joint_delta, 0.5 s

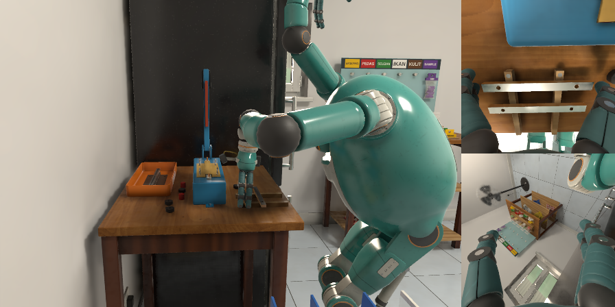R joints 160 -4 41 79 2 115 26, 120 -243 624, -49 -50 -71, 70 26 -66, 126, tips 0 -75 146, 12 74 147, -12 74 147. L joints 86 70 -62 130 -102 89 -1, 413 182 17, 10 2 -100, 16 -99 0, 126, tips 0 96 132, 12 -97 132, -12 -97 132. Torso joints 393. Base. Camera 307 1211 381, 13 -97 -21, -99 -14 1

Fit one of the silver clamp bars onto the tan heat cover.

L497499498500495497500500t500496503i500507504m500504502 B500500500
